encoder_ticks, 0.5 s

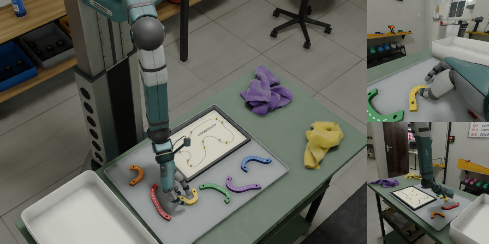R joints 31 95 78 -46 53, 590 -282 37, 61 19 -77, 32 -95 3, 14, tips 15 26 124, 16 67 125, 7 43 75. Torso joints 963. Camera 1116 -916 1379, -42 50 -76, 75 66 1
2405,3124,2938,1523,2650,14,15,26,124,16,67,125,7,43,75,963

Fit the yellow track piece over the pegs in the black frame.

2405,3160,2899,1525,2651,14,15,26,124,16,67,126,7,43,75,963
